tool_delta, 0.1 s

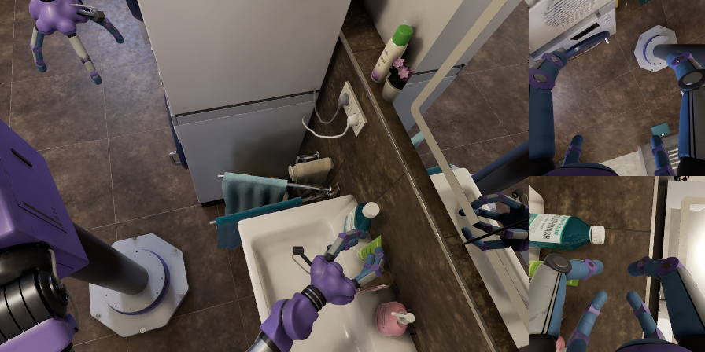R 328 844 191, 76 6 65, 46 -75 -47, 61, tips 0 -43 178, 37 0 177, 0 38 178, -38 0 178. L -463 738 709, 0 100 0, 54 0 -84, 195, tips 0 110 179, 110 0 179, 0 -110 179, -110 0 179. Camera 1958, 7 91 42, 100 -7 0

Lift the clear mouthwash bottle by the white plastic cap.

R505491516489485521473t500515495i482500492m500482492r518500492 L500500500500500500500
